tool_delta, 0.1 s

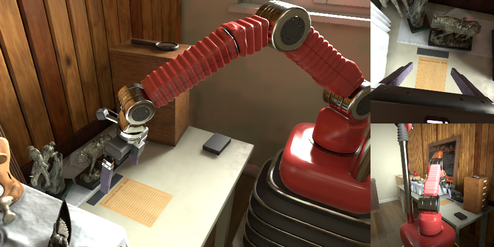R -184 583 643, -27 95 14, 45 0 89, 128. Camera 1416, 1 53 85, 100 -2 0

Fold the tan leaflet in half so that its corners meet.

R500501515
